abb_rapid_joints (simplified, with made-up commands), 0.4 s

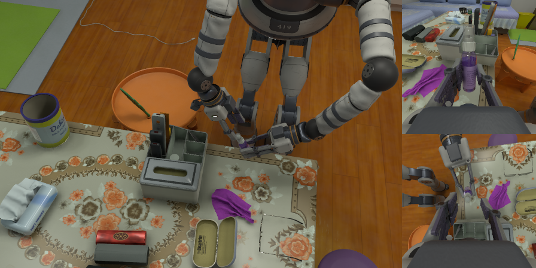R joints 154 -12 -8 104 -118 47 45, 411 -106 679, -10 44 -89, 99 -4 -13, 50. L joints 108 10 26 90 -82 43 -12, 393 -61 559, 20 -90 -40, -97 -23 2, 28. Torso joints 342. Camera 1193 -57 1654, -60 -12 -79, -19 98 0
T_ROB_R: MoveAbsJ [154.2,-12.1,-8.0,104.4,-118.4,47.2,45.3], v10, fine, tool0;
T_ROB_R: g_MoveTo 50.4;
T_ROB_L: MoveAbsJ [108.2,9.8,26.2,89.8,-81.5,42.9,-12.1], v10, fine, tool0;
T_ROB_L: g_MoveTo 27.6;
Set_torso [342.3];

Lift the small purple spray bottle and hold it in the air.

T_ROB_R: MoveAbsJ [149.2,-11.2,-4.6,104.3,-118.6,36.7,43.9], v150, fine, tool0;
T_ROB_L: MoveAbsJ [106.5,7.7,27.1,85.3,-83.4,44.0,-9.9], v50, fine, tool0;
T_ROB_L: g_MoveTo 0.0;
